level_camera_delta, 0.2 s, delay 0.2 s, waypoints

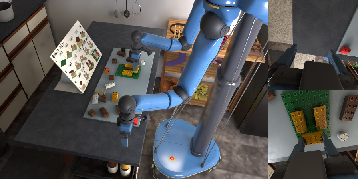R 30 933 1159, 0 100 0, 22 0 98, 56. L -17 911 603, 0 100 0, 19 0 98, 94. Base. Camera 1910, 1 71 71, 100 -2 0

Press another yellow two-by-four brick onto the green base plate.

R500512499500499500490 L500500499 B500500500
